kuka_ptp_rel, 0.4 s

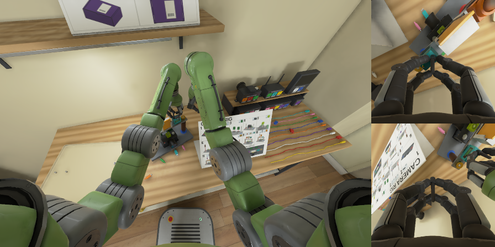R joints -20 9 84 37 92 164 57, 565 -71 1160, 23 -13 -96, 48 88 0, 6, tips 18 -11 146, 18 11 147, -18 5 145, -18 -6 146. L joints -14 28 64 16 53 -139 -35, 609 64 1058, -2 0 -100, 22 98 0, 12, tips 18 13 146, 18 -15 146, -18 -9 145, -18 8 145. Torso joints 777. Base. Head 0 52. Camera 110 0 1616, 61 0 -79, 0 -100 0

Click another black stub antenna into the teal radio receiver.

R: PTP_REL {A1 0.00, A2 -0.05, A3 0.05, A4 0.01, A5 -0.01, A6 0.01, A7 -0.01}
R: GRIP(0.0)
L: PTP_REL {A1 0.00, A2 3.48, A3 4.23, A4 -5.47, A5 3.36, A6 -4.47, A7 3.36}
L: GRIP(23.4)
L: SET_thumb({thumb_x 0.0, thumb_y 2.9, thumb_z 0.6})
L: SET_index({index_x 0.0, index_y -0.3, index_z 0.6})
L: SET_middle({middle_x 0.0, middle_y -5.2, middle_z 0.8})
L: SET_ring({ring_x 0.0, ring_y 5.3, ring_z 0.7})
